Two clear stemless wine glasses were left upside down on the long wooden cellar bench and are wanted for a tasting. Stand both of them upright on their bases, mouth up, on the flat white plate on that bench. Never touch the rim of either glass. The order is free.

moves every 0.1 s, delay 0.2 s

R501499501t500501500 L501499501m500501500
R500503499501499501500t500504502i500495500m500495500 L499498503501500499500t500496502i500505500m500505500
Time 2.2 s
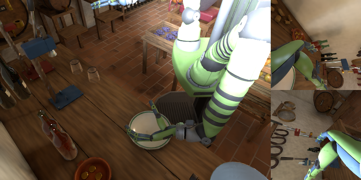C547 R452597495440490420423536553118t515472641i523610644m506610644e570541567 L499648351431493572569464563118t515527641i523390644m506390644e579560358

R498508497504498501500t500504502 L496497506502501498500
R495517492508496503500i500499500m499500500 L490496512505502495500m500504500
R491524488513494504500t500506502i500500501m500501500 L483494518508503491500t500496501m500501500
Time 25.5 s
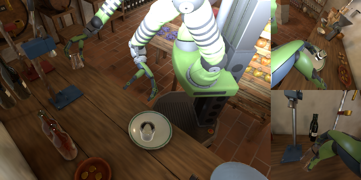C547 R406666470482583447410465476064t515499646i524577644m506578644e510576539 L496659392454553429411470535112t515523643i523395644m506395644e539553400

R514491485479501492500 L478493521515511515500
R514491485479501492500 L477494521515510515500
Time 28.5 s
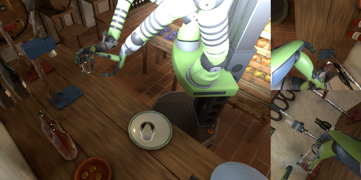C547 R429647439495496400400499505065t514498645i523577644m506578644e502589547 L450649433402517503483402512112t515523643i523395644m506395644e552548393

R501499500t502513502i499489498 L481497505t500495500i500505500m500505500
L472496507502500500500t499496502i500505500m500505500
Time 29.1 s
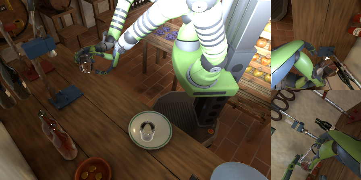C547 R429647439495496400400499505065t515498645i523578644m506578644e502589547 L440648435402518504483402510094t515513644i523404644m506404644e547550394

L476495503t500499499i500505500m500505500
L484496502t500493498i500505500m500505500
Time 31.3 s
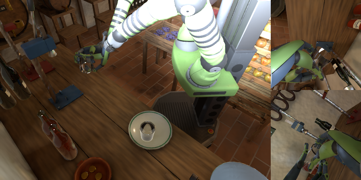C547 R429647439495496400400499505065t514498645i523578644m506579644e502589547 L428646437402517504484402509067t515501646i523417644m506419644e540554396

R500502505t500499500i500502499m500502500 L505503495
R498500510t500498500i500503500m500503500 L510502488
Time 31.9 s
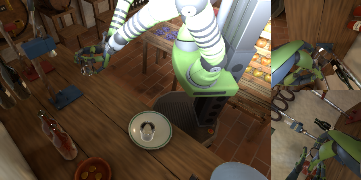C547 R429648441495496400400499505076t514493644i523583644m506584645e502590549 L430648434402517504483402509067t515500646i523417644m506419644e541554395

R486492541t500491499e505496521 L541505473486491485500
R487492540t500501501 L537505477485490484500
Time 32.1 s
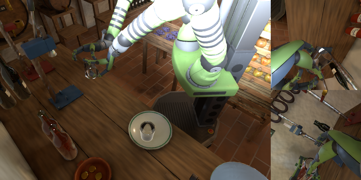C547 R427647447495496400400499505099t515482643i523596644m506596644e503589552 L437649428402520501480403511067t515500646i523417644m506419644e546551393

R488493538t500504502 L534504480485490484500
R490493534 L532505481485490484500
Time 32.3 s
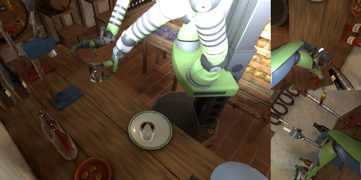C547 R425646454495496400400499505116t515473641i523604644m506604644e504588557 L444651422404527494472405517067t515500646i523417644m506419644e549550393

R492495526 L530504483485490484500
R495496518 L529504485484490484500
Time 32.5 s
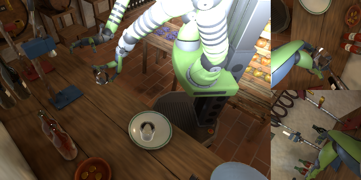C547 R422645460495496400400499505114t515476642i523605644m506605644e505588560 L449652418407535487463410523067t515500646i523417644m506419644e550549394

L528505486484489483500
L527505486484489483500e481508508
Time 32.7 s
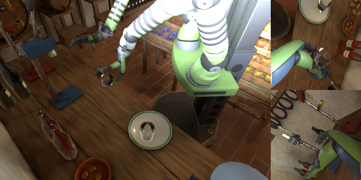C547 R421644465495496400400499505113t515477643i523605644m506605644e505587562 L455653415412541479454416528067t515500646i523417644m506419644e550548395

L526506486485489484500
L526506487485490484500
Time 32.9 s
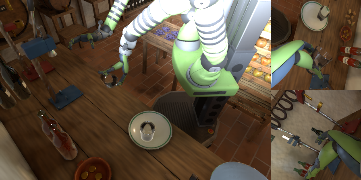C547 R420644467495496400400499505113t515477643i523605644m506605644e506587563 L459654412417547470445423532067t515500646i523417644m506419644e548549397

L526506487485490484500t501488502
L525507487485490484500
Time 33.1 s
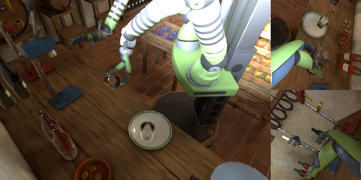C547 R420644468495496400400499505113t515477643i523605644m506605644e506587563 L464656409424552461436432535067t515500646i523417644m506419644e545550398

L525507487485490484500
R501499500 L525508486485490484500
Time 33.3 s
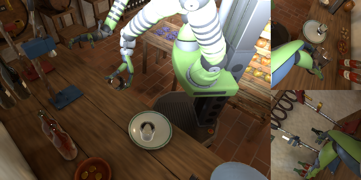C547 R420644467495496400400499505113t515477643i523605644m506605644e506587563 L467657407429554455430438536067t515500646i523417644m506419644e542552399

L526509486484490484500
L526509486484490484500
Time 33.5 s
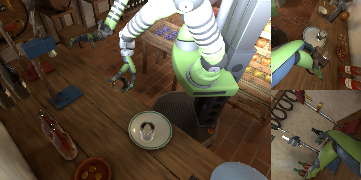C547 R420644467495496400400499505113t515477643i523605644m506605644e506587563 L473658403439556444421451537067t515500646i523417644m506419644e538553401

L526510486485490485500
L527511485485490485500
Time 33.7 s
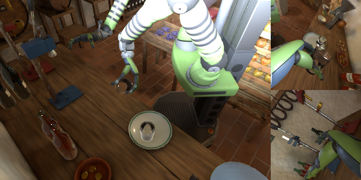C547 R420644467495496400400499505113t515477643i523605644m506605644e506587563 L477660400447556436415462536067t515500646i523417644m506419644e534556403

L528513484485490485500
L529514483485490484500
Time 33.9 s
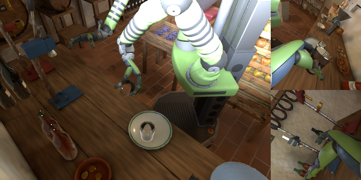C547 R420644467495496400400499505113t515477643i523605644m506605644e506587563 L482661398456554428410473534067t515500646i523417644m506419644e530558405

L531516481485490484500
L534518479485490484500
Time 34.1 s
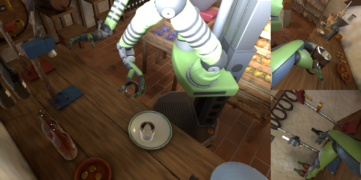C547 R420644467495496400400499505113t515477643i523605644m506605644e506587563 L487663395465552422406483531067t515500646i523417644m506419644e526562407

L538523476486490485500
L542528474487492487500
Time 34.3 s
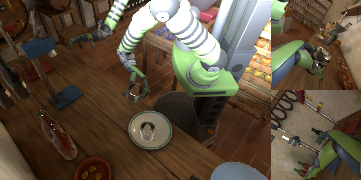C547 R420644467495496400400499505113t515477643i523605644m506605644e506587563 L492666391474547416404494527067t515500646i523417644m506419644e521566408

L544534471491494491500e476532492
L544538470t501489502
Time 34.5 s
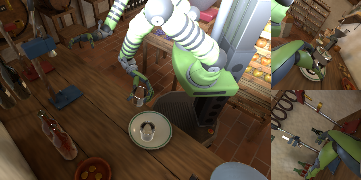C547 R420644467495496400400499505113t515477643i523605644m506605644e506587563 L497668389481543412403502523067t515500646i523417644m506419644e517570409

L537540473
L528540477
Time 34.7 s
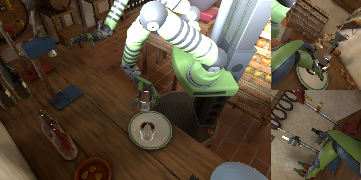C547 R420644467495496400400499505113t515477643i523605644m506605644e506587563 L506674383489537408402513517067t515500646i523417644m506419644e513576409

L516534485
L508525491
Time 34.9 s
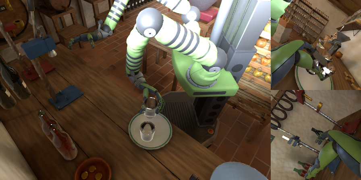C547 R420644467495496400400499505113t515477643i523605644m506605644e506587563 L512681378490535407402514516067t515501646i523418644m506419644e510580407

L503514496
hold
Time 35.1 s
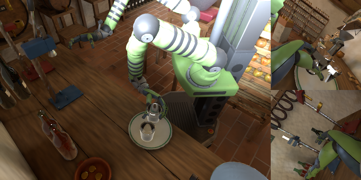C547 R420644467495496400400499505113t515477643i523605644m506605644e506587563 L516687374490535407402514516067t515501646i523418644m506419644e507585406

hold
hold
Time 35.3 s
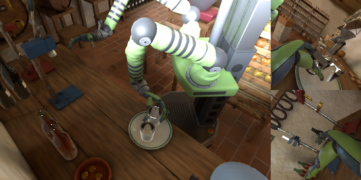C547 R420644467495496400400499505113t515477643i523605644m506605644e506587563 L516690374490535407402514516067t515501646i523418644m506419644e505588406

hold
L500500500
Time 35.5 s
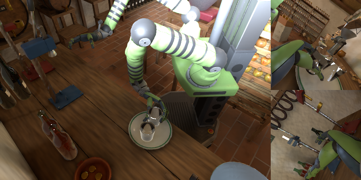C547 R420644467495496400400499505113t515477643i523605644m506605644e506587563 L516691373490536407402514516067t515501646i523418644m506419644e505588406

L500502499
L499504498
L499504497
L499504497
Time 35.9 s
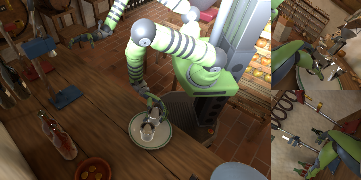C547 R420644467495496400400499505113t515477643i523605644m506605644e506587563 L516691373490536407402514516067t515501646i523418644m506419644e505588406

L500504498
L501504499
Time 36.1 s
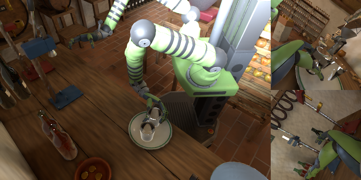C547 R420644467495496400400499505113t515477643i523605644m506605644e506587563 L516692373490536407402514515067t515501646i523418644m506419644e504589406

L501505500
L501506500
